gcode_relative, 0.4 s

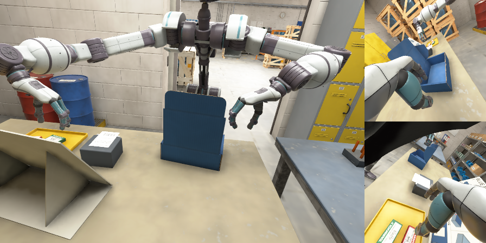R 832 -422 141, 0 0 -100, -1 100 0, 95, tips 21 1 153, 30 116 155, 6 116 154. L 607 287 165, 9 -16 -98, -46 87 -19, 56, tips 21 -20 153, 30 -96 155, 6 -96 155. Base. Camera 1343 230 498, -87 -23 -44, -28 96 6

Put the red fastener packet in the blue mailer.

T1 G91 G1 X0.0 Y0.0 Z0.0 A0.0 B0.0 C0.0 S94.8
T2 G91 G1 X-8.2 Y23.1 Z-0.1
M100 (base) 9.9 -24.1 0.0
